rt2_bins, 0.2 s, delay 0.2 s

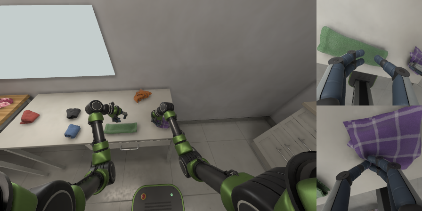R 591 -18 824, 0 -2 -100, -26 -96 2, 0, tips 0 -6 145, 12 5 147, -12 6 146. L 588 246 923, 20 -10 -97, 27 -95 15, 22, tips 0 20 146, 12 -19 146, -12 -18 146. Base. Head -3 49. Camera 113 -3 1600, 66 -3 -75, -5 -100 0

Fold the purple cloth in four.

0 129 127 138 134 126 128 254 128 128 128 128 128 128 128 128 128 128 128 128 128 128 128 210 128 128 128 128 128 128 128 128 128 128 128 128 128 128
